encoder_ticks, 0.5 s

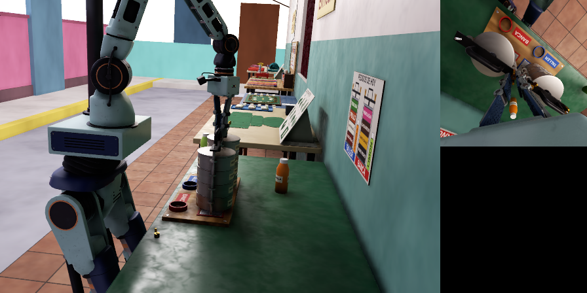R joints -14 12 19 128 -6 41 165, 333 187 260, 0 0 -100, -79 62 0, 13. Torso joints 423. Base. Camera 496 -1150 548, -12 96 -25, 99 13 5
1893,2182,2269,3509,1983,2511,3927,13,423,0,0,2048

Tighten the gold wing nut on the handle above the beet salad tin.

1916,2170,2291,3505,1985,2529,3781,24,423,0,0,2048
